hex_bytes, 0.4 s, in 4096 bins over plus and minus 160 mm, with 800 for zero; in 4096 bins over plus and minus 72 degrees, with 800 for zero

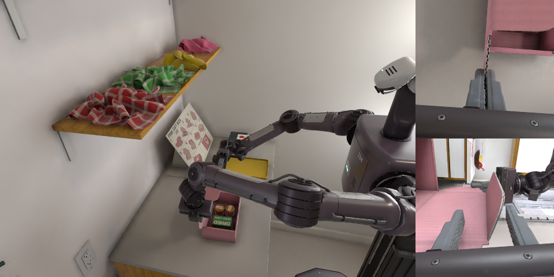R 13 718 861, -22 0 -98, 14 -99 -3, 53. L -67 744 639, 3 95 30, 98 4 -22, 2. Base. Camera 911, -2 53 85, 100 5 0

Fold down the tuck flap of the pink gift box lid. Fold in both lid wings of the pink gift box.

7B38EB5CB80C800C21759800800800800800800FF9800800800
